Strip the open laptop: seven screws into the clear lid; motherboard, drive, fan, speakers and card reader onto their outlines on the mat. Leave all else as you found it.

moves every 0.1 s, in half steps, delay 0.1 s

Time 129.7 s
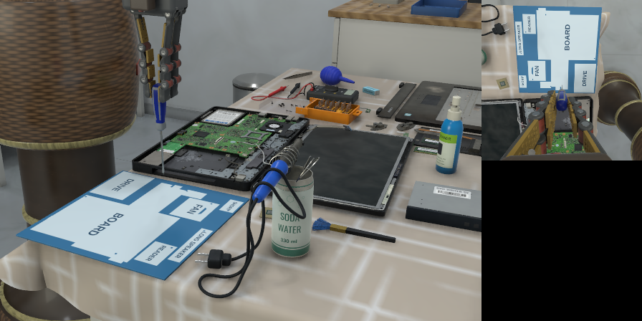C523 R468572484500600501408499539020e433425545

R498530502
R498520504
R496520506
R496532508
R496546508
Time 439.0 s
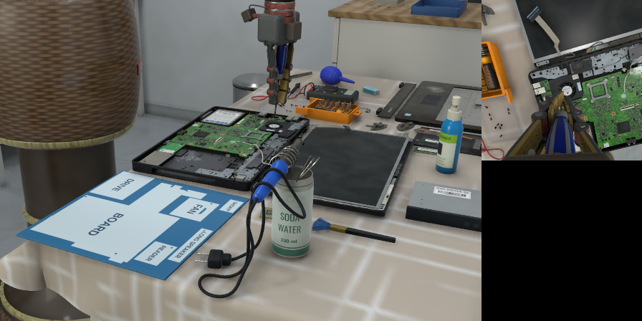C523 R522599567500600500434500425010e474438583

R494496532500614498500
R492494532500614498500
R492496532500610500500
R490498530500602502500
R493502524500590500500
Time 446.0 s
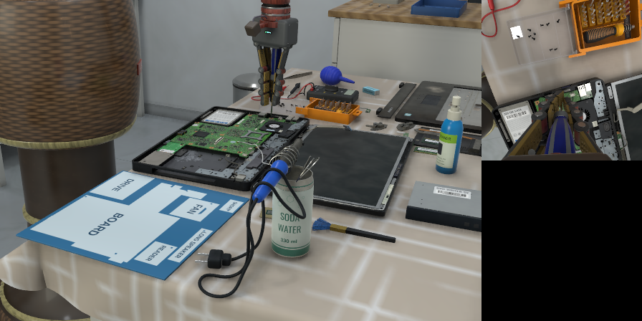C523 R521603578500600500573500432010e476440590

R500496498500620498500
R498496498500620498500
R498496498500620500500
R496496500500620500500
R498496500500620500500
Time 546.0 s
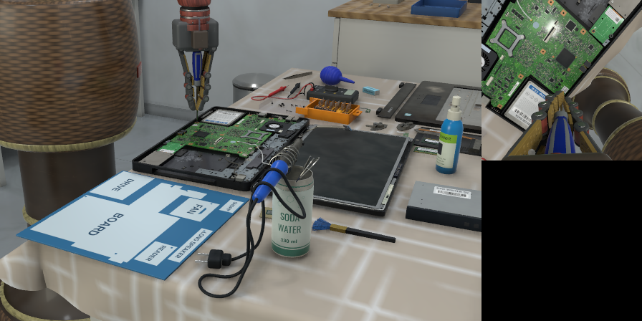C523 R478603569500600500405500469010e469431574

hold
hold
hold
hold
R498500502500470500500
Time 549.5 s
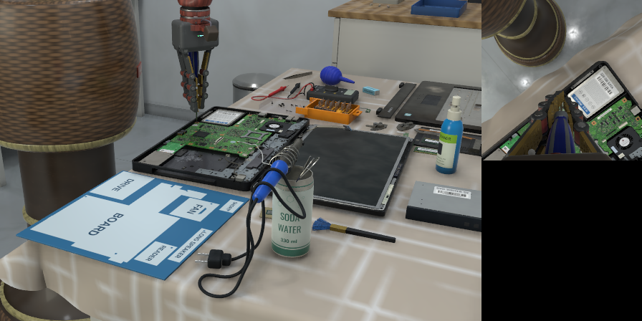C523 R478603570500600500587500549010e468431575

R500496500498584500500
R498496500498606500500
R498496500500610500500
R498498500500610500500
R500500500500608500500
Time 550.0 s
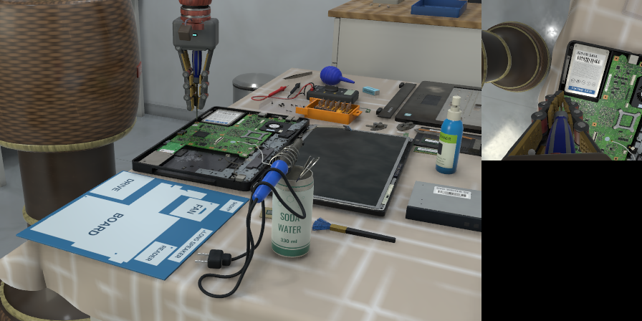C523 R478603569500600500597500475010e468430575

R500498500498608500500
R498496500498610500500
R498496500498610500500
R496498502500608500500
R498498500500608500500
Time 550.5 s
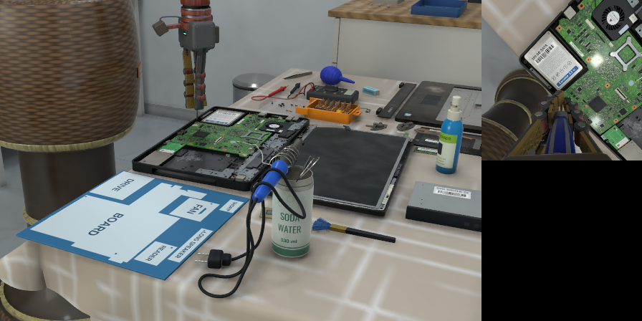C523 R479603569500600500534500406010e468430575

R498498500500608500500
R496498498500608500500
R496498500498604500500
R496498502500594500500
R498496502500582500500
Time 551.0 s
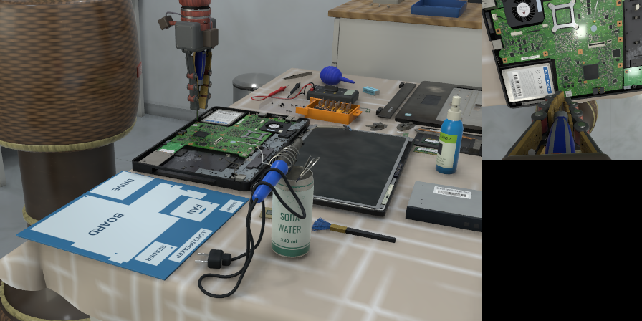C523 R478603569500600500445500417010e469430574

R498496500500576500500
R498498500498584500500
R496498500498598498500
R496498502498606500500
R496496502500608500500
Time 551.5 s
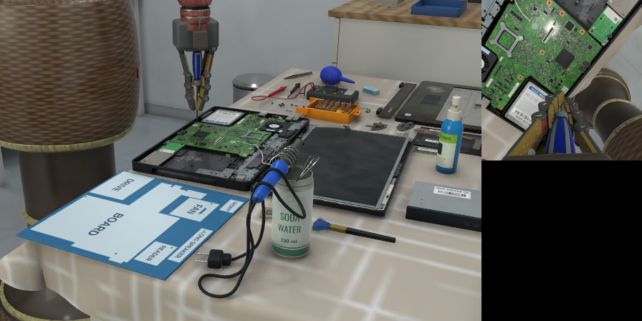C523 R478603569500600500401500489010e469430574

R496498502500610500500
R496498502500610498500
R496498504498610500500
R496498504498608500500
R496500504500608500500
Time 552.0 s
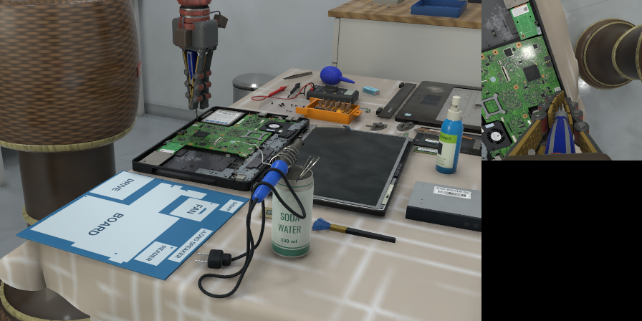C523 R478603569500600500435500576010e469430574

R498498502500604498500
R496498502500570500500
R496500502498530500500
R498502502
R498502502500494500500
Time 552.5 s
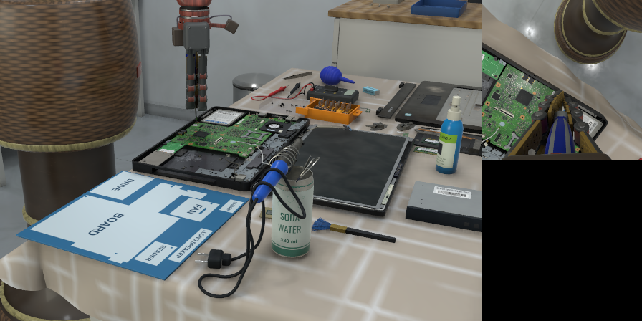C523 R478603569500600499480501598010e468431575

R498500502500458500500
R498500502502414500500
R498500502502386500500
R498500502502378500500
R498500502500376500500
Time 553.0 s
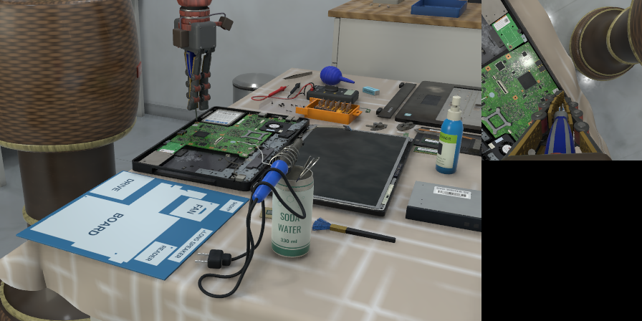C523 R478603569500600500430500571010e468431574

R498500502500376500500
R498500502502378500500
R498500502502384500500
R498500502502420500500
R498500502500462500500
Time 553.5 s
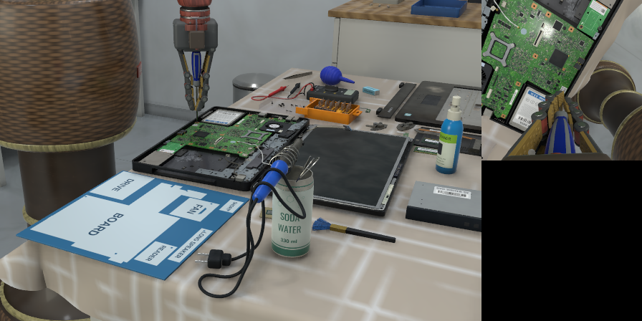C523 R478603569500600500403500474010e468431574

hold
hold
hold
R498500502500452500500
R498500502500408500500
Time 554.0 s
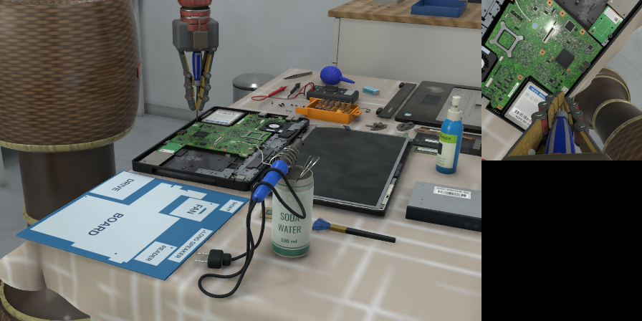C523 R478603569500600500408500461010e469431574

R498500504502388500500
R498500504500394500500
R498500504500392500500
R498500504500386500500
R498500504500380500500
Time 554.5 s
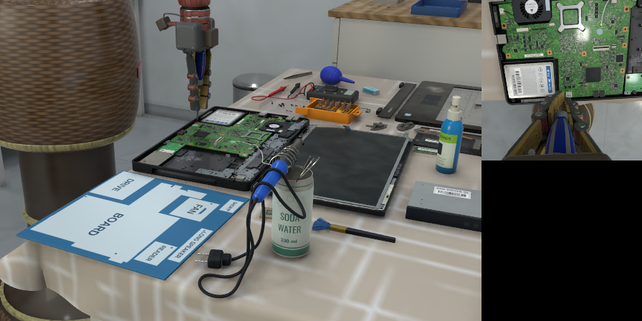C523 R479603569500600500479500402010e469431574

R498500504500380500500
R498500504500408500500
R498500502500452500500
hold
hold
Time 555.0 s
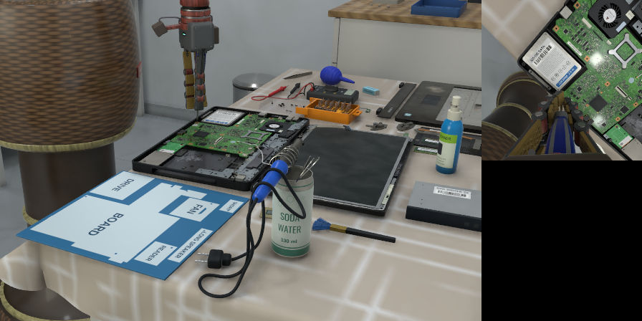C523 R479603569500600500540500408010e468431574

R498500502500452500500
R496500504500406500500
R496500504500382500500
R496500504500380500500
R496500502500378500500
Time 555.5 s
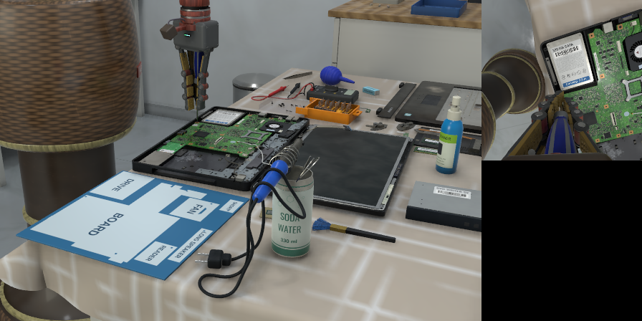C523 R479603569500600500590500456010e468431575

R496500502500378500500
R496500502500378500500
R496498502500388500500
R498496502500428500500
R498496502500472500500
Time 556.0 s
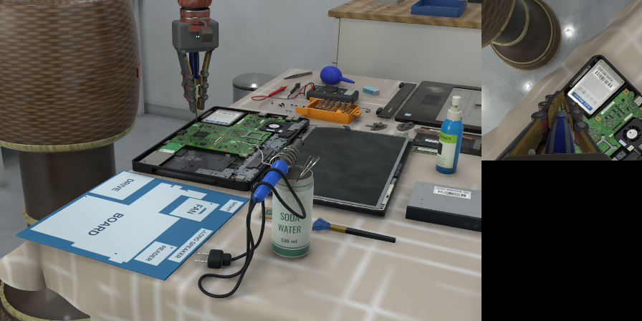C523 R478604569500600500590500544010e468431575

hold
R496498502500500500500
hold
R496488498500512500500
R496470492500534500500
R495466484500562500500
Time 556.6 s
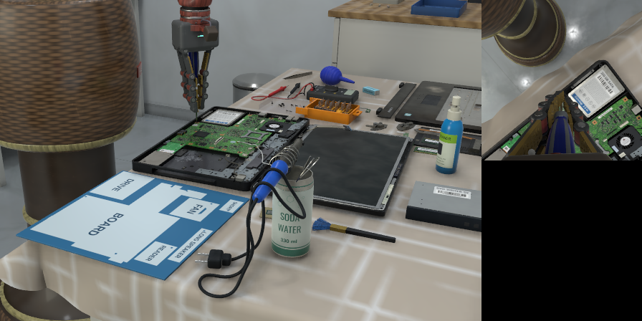C523 R478602569500600500590500544010e468428574

R493480476500588500500
R492496469500606500500
R492498467498614500500
R492498467498614500500
R494496470498614500500
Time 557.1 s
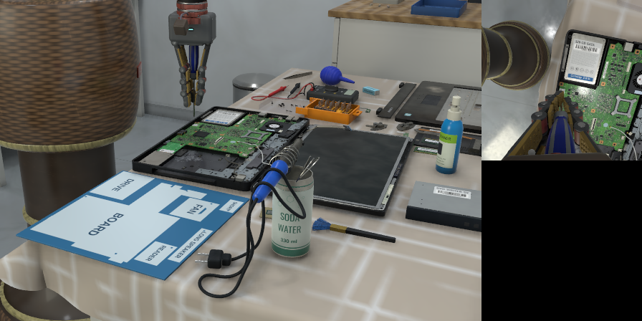C523 R477599563500600500596500473010e467426568

R494498472498606500500
R493498474498592500500
R493498476498580500500
R495496478500576500500
R495496478500578500500
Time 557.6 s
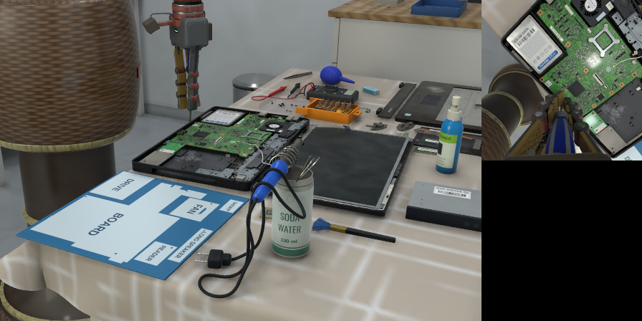C523 R475599555500600499534499406010e464427562

R495496480500578500500
R495496476500588500500
R494496472500600500500
R494496470500610500500
R494496468500612500500
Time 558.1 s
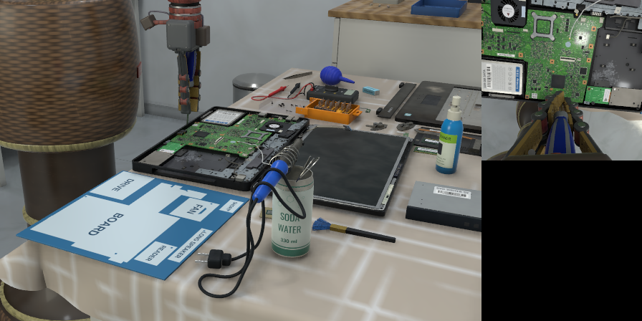C523 R474599548500600500457500410010e462427557

R496496468500612500500
R494496468498612500500
R494496470498612500500
R492498469498614500500
R494498470500608500500
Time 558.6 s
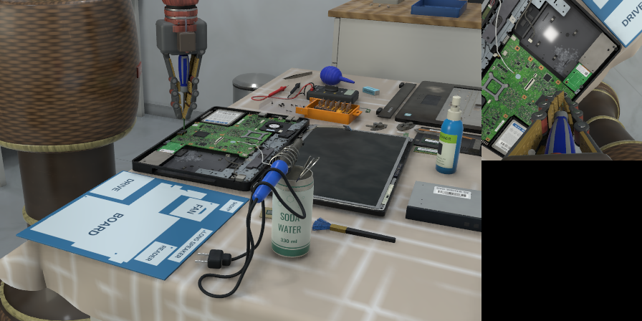C523 R473599541500600500403500477010e459427554

R494498472500598500500
R495506482498570500500
R496520492498540500500
R498520500
R498508500500504500500
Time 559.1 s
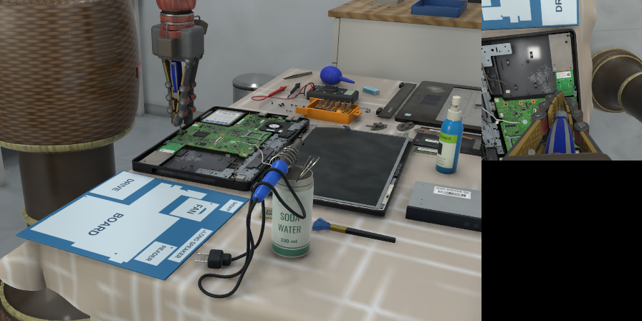C523 R472601535500600500411500546010e458430549

hold
R498496502
hold
hold
hold
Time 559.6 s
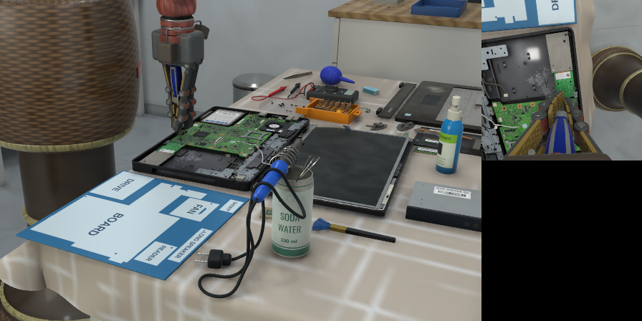C523 R472603534500600500412500548010e458431549

hold
R500496500
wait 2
R498496502
hold
R498496502500502498500
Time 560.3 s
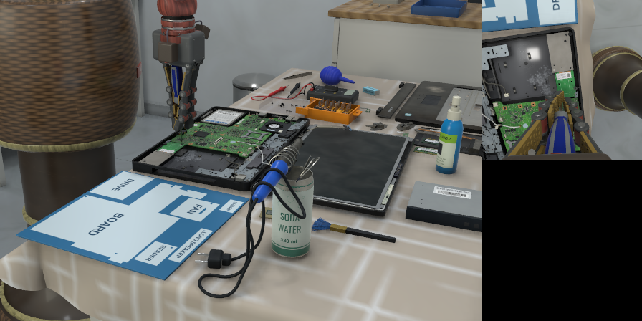C523 R472603534500600500412500548010e458431549

R498500502
R498504502
hold
R498502500
R498500502
